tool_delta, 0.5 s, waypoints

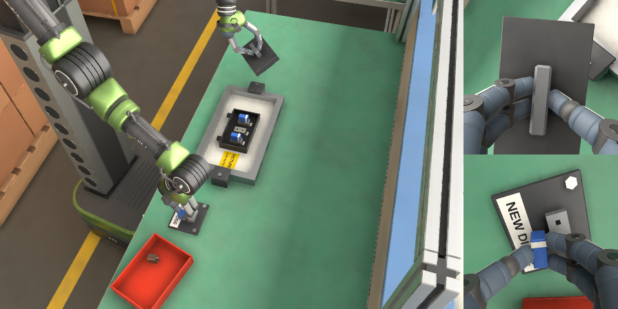R -189 1074 608, 3 100 -1, 88 -3 -48, 8, tips 0 -14 144, 12 12 146, -12 12 146. L 28 966 1156, 61 76 -21, -77 52 -37, 8, tips 0 13 145, 12 -12 146, -12 -12 146. Camera 1114, -4 80 60, 100 5 0

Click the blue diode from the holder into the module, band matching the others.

R504501486499500500492t500521490i500483492m500483492 L499499500500501500492t500480491i500519491m500519491
